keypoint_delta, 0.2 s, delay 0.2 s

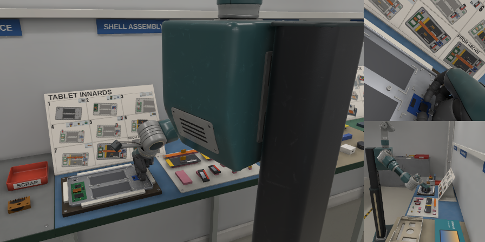R -143 521 844, -2 100 -1, -36 0 93, 10, tips 17 29 106, 18 62 108, 6 44 65, -10 42 58, -22 41 52. Base. Camera 530, 0 35 94, 100 0 0

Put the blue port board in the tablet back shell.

R503485503505500486494500512t499491500i499509499m500500507r500498504l501498503 B500500500
